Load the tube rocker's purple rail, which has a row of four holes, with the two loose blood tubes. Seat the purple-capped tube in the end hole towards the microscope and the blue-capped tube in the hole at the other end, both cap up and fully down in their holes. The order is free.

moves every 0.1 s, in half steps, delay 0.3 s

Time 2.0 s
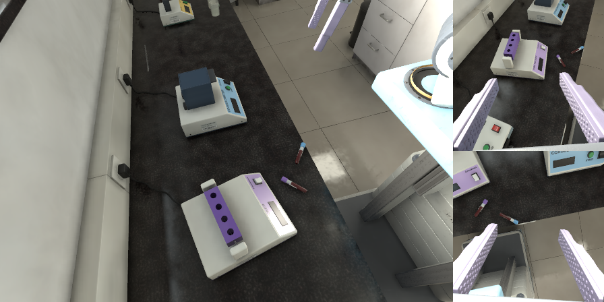C556 R541578376474596501507500600080e613487337 L553573236449555566579500561080e613488240

hold
R498506498498498498500
R492514494496494496500
R486526488492486494500
R480540482490478492500
R480550478486468494500
R480558476484460500494
R484562476482456504500
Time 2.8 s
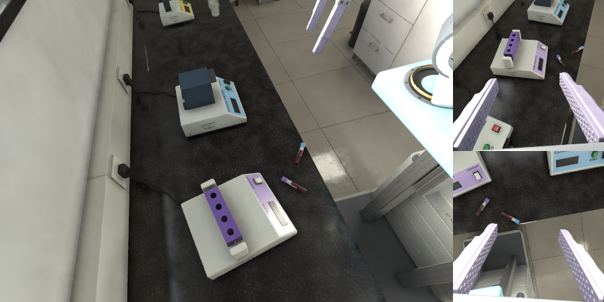C556 R540581374476597498503503600080e609486340 L553573236449555566579500561080e613488240

R488566478480454508492
R492572478480454512500
R498576480480454514492
R502582480482456516500
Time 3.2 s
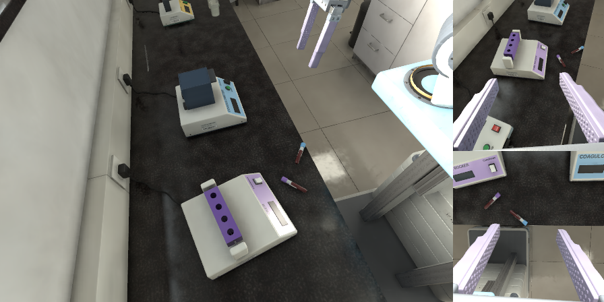C556 R537590371478596484481512598066e598486347 L553573236449555566579500561080e613488240

R508586480482458518492
R512592482484462520500
R516594486484464520492
R520598488488466522500
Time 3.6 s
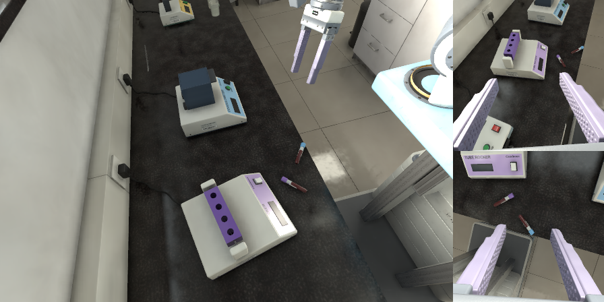C556 R536602367478592468457520588050e586488358 L553573236449555566579500561080e613488240

R522602490490468522500
R524606490494468522500
R526608492496468522500
R526612494502468522500
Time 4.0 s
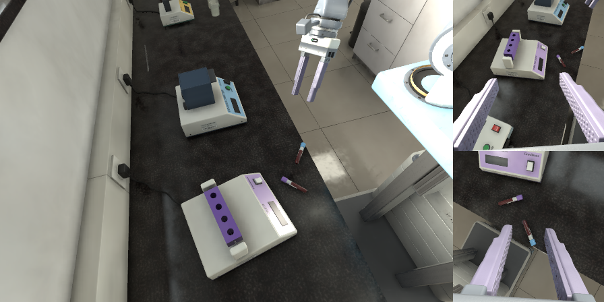C556 R539618365475586456438521576042e573497375 L553573236449555566579500561080e613488240

R524612496506466524497
R522614498510464522500
R518612498512462522500
R514606500512466518500
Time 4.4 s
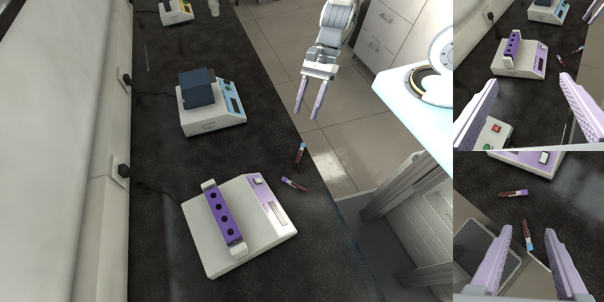C556 R542635364473582449424514564042e563512392 L553573236449555566579500561080e613488240

R512596500508472512500
R508576500504480506500
R504556500
R502534500
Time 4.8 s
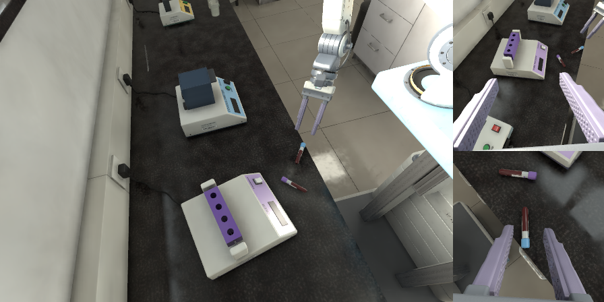C556 R545653363473582449413502549039e557530403 L553573236449555566579500561080e613488240

hold
hold
hold
R500502500
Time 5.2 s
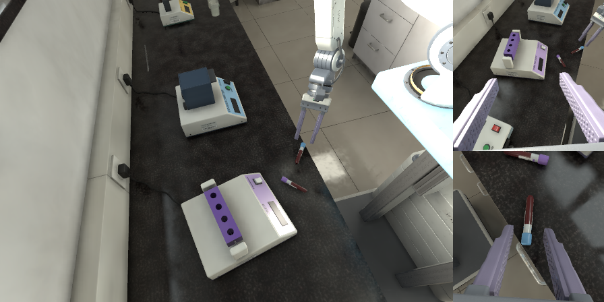C556 R546662363476582448410500543039e554538406 L553573236449555566579500561080e613488240

R500510498500502500500
R500522498
R500530498
R500534498500502500500
R502530498
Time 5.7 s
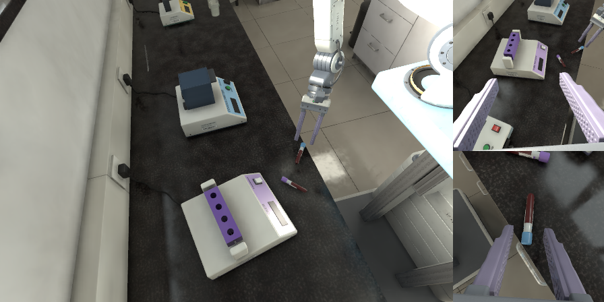C556 R546663363475582448410500543039e554539406 L553573236449555566579500561080e613488240

R500524500
R500516500
hold
hold
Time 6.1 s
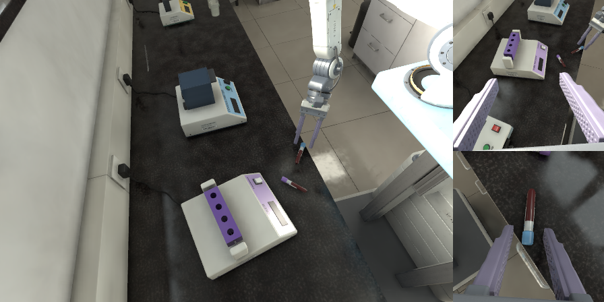C556 R546668363475582448410500544039e553545408 L553573236449555566579500561080e613488240

hold
hold
R500500500500500500461
hold
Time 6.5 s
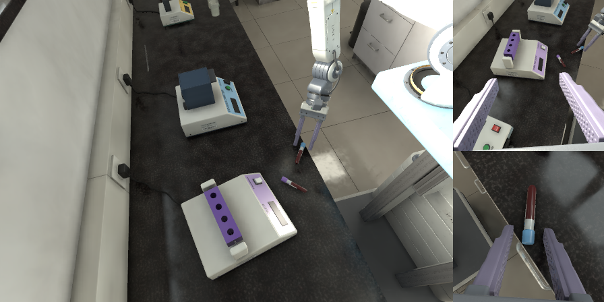C556 R546670363475582448410500544039e553546408 L553573236449555566579500561080e613488240

hold
hold
R496494502502500500500
R488482504506496504500
R476466506510490506500
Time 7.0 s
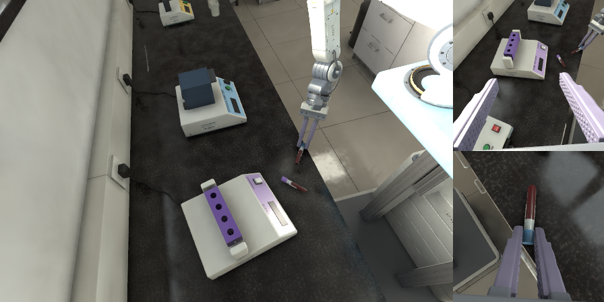C556 R546670363475582448410500544014e553546408 L553573236449555566579500561080e613488240

R462450508514482510500
R454440506520474512500
R450436502524466512500
R454438494526462512500
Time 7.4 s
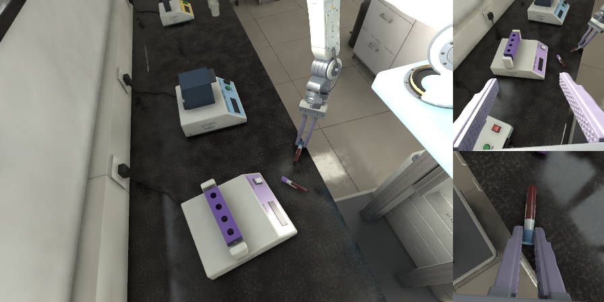C556 R543666364475583451408496540014e551540404 L553573236449555566579500561080e613488240

R456442490526460510500
R458446486526460510500
R460450482526458510500
R460450478526458510500
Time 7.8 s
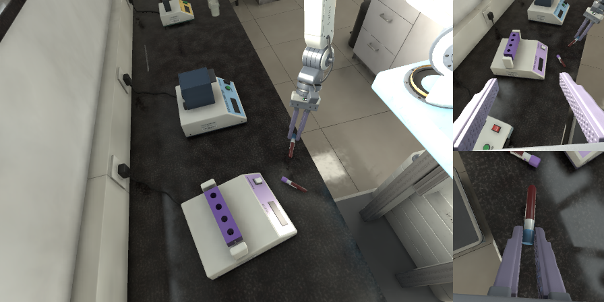C556 R535656364478588458403486520014e548526391 L553573236449555566579500561080e613488240

R460452474526458512500
R458452470524460512500
R458452468524460512500
R458452464524458514500
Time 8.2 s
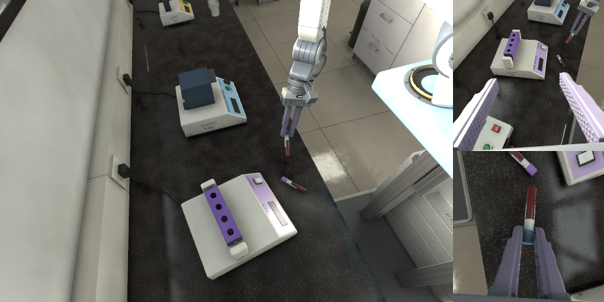C556 R529648360482593467402479495014e547516378 L553573236449556566579500561080e613488240

R458452460524458514500
R458454456524458514500
R458454454524460516500
R456456450524460516500
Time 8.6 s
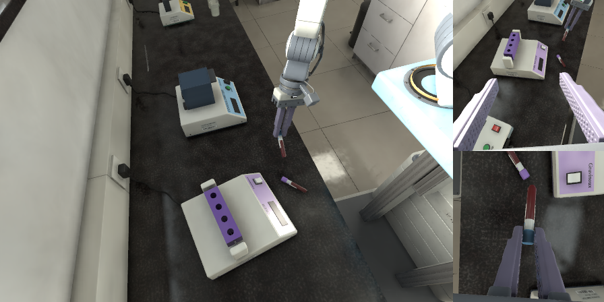C556 R523641356482595475407475473014e548509368 L553573236449556566579500561080e613488240

R458456446524460518500
R455456442524458518500
R455456438522460518500
R453456436522460520500
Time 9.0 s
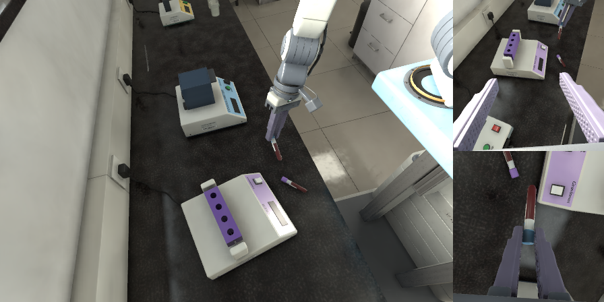C556 R516634348479596484418474449014e552503356 L553573236449556566579500561080e613488240

R453458432522460520500
R451458430522460522500
R451460426522460522500
R451460424522462522500
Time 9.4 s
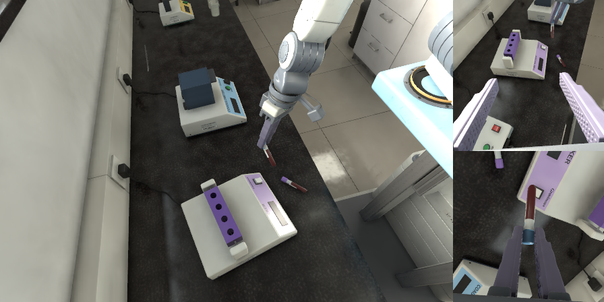C556 R509627339472596491434474429014e556499346 L553573236449556566579500561080e613488240

R451462420524462524500
R449462418524464526500
R449466418524464526500
R449468420526466526500
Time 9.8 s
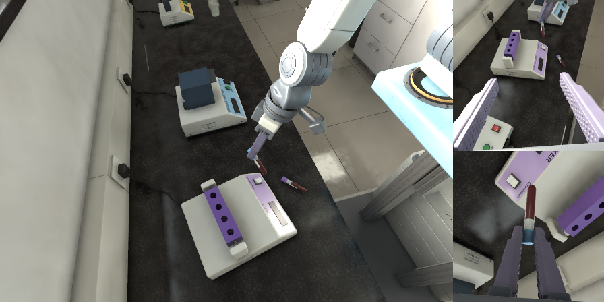C556 R500620326461592496457479412014e560497336 L553573236449556566579500561080e613488240

R449474424526468526500
R453480432526470524500
R457486444524476522500
R464494458520482518500
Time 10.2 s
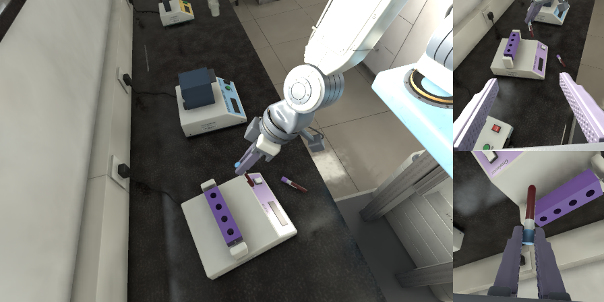C556 R492615313449586501478487403014e561498328 L553573236449556566579500561080e613488240

R470500472516488514500
R478504484510492510500
R486504492
hold
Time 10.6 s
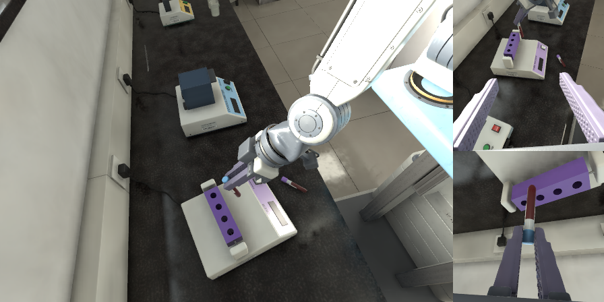C556 R486614305440580504490498401014e559501322 L553573236449556566579500561080e613488240

hold
hold
hold
R484500506500500504500
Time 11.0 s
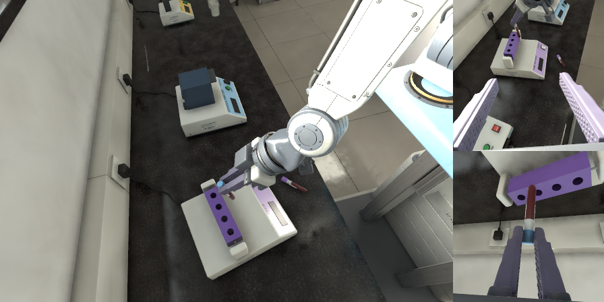C556 R484615304438578505492500400014e558503320 L553573236449555566579500561080e613488240

R470500514502500510500
R458500522502502520500
R458500524502502530500
R468502518502500534500
R478504512502500534500
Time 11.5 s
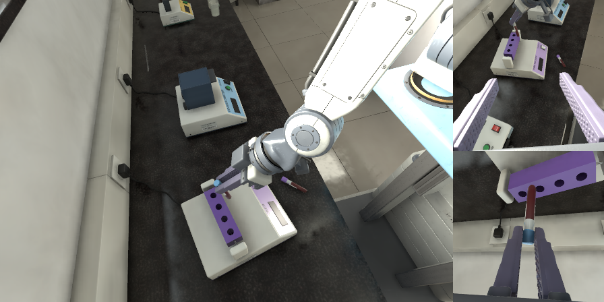C556 R480615306435575506492500400014e556504321 L553573236449555566579500561080e613488240

R486512508500500526500
R490518504
R494522502500500508500
R496522502
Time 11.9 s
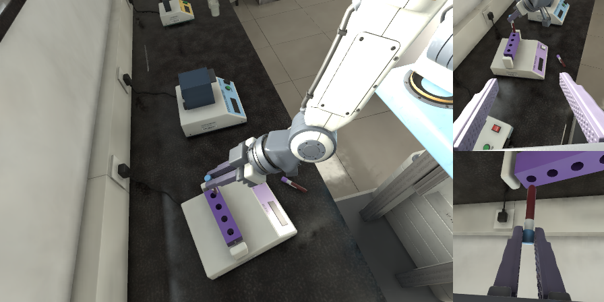C556 R476615309422563507491500400014e552508318 L553573236449555566579500561080e613488240

R498522502
R500522500
R500526500
R500530500
